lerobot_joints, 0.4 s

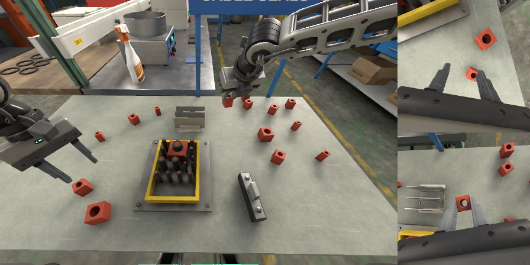R joints 121 30 -124 105 -95 53 64, 523 -104 148, 47 10 -88, 22 -98 0, 27. L joints 120 87 -121 129 -74 86 -84, 280 296 102, -14 -22 -96, -82 57 -1, 53. Torso joints 409. Base. Head 0 49. Camera 118 0 420, 66 0 -75, 0 -100 0
{"right_j1.pos": 120.9, "right_j2.pos": 30.0, "right_j3.pos": -123.7, "right_j4.pos": 105.1, "right_j5.pos": -95.1, "right_j6.pos": 52.5, "right_j7.pos": 64.2, "right_grip.pos": 24, "left_j1.pos": 120.1, "left_j2.pos": 87.5, "left_j3.pos": -120.6, "left_j4.pos": 129.4, "left_j5.pos": -74.1, "left_j6.pos": 86.4, "left_j7.pos": -84.2, "left_grip.pos": 48, "t1.pos": 409.3, "forward.pos": 0.0, "left.pos": 0.0, "turn_left.pos": 0.0, "pan.pos": 0.0, "tilt.pos": 48.7}

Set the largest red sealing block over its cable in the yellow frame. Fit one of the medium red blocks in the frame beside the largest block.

{"right_j1.pos": 122.4, "right_j2.pos": 13.5, "right_j3.pos": -118.6, "right_j4.pos": 108.5, "right_j5.pos": -95.9, "right_j6.pos": 59.0, "right_j7.pos": 89.0, "right_grip.pos": 18, "left_j1.pos": 117.0, "left_j2.pos": 93.6, "left_j3.pos": -121.9, "left_j4.pos": 134.2, "left_j5.pos": -87.5, "left_j6.pos": 88.3, "left_j7.pos": -95.5, "left_grip.pos": 48, "t1.pos": 409.2, "forward.pos": -0.2, "left.pos": 0.0, "turn_left.pos": 0.0, "pan.pos": 0.1, "tilt.pos": 48.7}
